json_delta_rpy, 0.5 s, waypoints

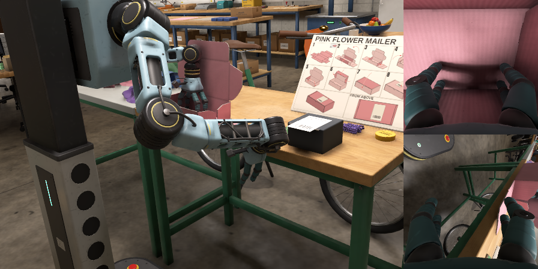R 284 -342 793, 28 73 -62, 22 58 79, 112, tips 18 -66 131, 19 66 131, -19 66 131, -19 -66 132. L 458 33 838, -10 1 -99, 13 99 0, 100, tips 19 58 131, 19 -58 131, -19 -58 131, -19 59 131. Base. Camera -555 -1031 1282, 66 67 -35, 69 -72 -7

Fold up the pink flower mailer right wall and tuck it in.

{"right": {"position": {"x": 12.3, "y": 2.9, "z": -33.9}, "rotation": {"roll": 0.1, "pitch": 0.0, "yaw": 0.5}, "grip": 0.94, "thumb": {"thumb_x": 0.0, "thumb_y": 5.1, "thumb_z": -0.5}, "index": {"index_x": 0.0, "index_y": -5.6, "index_z": 0.3}, "middle": {"middle_x": 0.0, "middle_y": -4.3, "middle_z": -0.5}, "ring": {"ring_x": 0.0, "ring_y": 5.5, "ring_z": -0.9}}, "left": {"position": {"x": 0.3, "y": 1.1, "z": -7.8}, "rotation": {"roll": 0.0, "pitch": 0.8, "yaw": 0.1}, "thumb": {"thumb_x": 0.0, "thumb_y": 0.1, "thumb_z": 0.0}, "index": {"index_x": 0.0, "index_y": -0.2, "index_z": -0.1}, "middle": {"middle_x": 0.0, "middle_y": 0.9, "middle_z": 0.7}, "ring": {"ring_x": 0.0, "ring_y": -6.0, "ring_z": 1.0}}, "base": {"forward": -0.2, "left": 0.0, "turn_left": 0.0}}
